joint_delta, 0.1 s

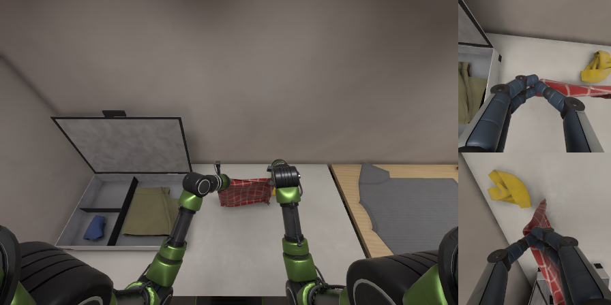R joints -6 -6 124 -13 -70 -162, 502 -203 297, 16 0 -99, -96 21 -16, 0, tips 0 -6 146, 12 4 148, -12 5 148. L joints -20 -7 122 28 -74 101, 500 39 297, 53 0 -85, 1 -100 0, 0, tips 0 8 145, 12 -3 146, -12 -3 146. Torso joints 813. Base. Head 0 52. Camera 108 0 1012, 62 0 -79, 0 -100 0

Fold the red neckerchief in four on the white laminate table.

R469453491499556496500t500515493i500488494m500487494 L525451498525525459500t500486494i500510495m500508496 B500500500
